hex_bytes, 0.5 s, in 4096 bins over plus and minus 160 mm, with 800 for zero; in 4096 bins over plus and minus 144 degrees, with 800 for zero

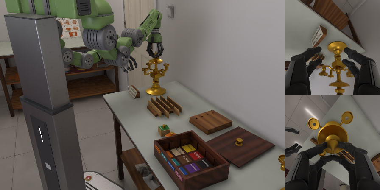R 71 446 1593, 0 100 0, 92 0 -38, 22, tips 18 -18 146, 18 20 146, -18 5 140, -18 -5 141. L -94 558 1667, 49 83 -27, 50 -1 87, 58, tips 18 37 147, 18 -37 147, -18 -37 147, -18 37 147. Base. Camera 1495, -1 42 91, 100 2 0

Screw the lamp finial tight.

7F87E38007FB7FE882EFF80080080080080080080080080080080080080080080080080080089D800800800800800800800800800800800800800800800
